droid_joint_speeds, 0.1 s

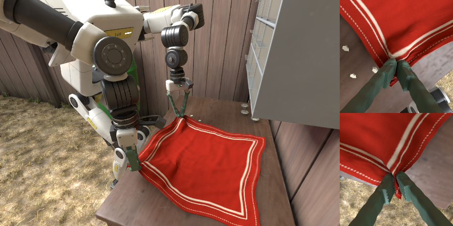R joints -23 135 30 109 -51 12 107, 532 -423 54, 1 0 -100, 62 -78 0, 2. L joints 129 -6 -103 86 -71 1 -42, 530 -85 56, 10 -10 -99, -71 -71 0, 2. Torso joints 383. Camera 812 -693 463, -41 75 -51, 89 46 -3

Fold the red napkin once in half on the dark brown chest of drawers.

[0.01, -0.01, 0.00, 0.02, 0.00, -0.02, 0.01, 1.00, 0.04, 0.00, -0.05, 0.04, 0.05, 0.03, 0.04, 0.96, 0.003]
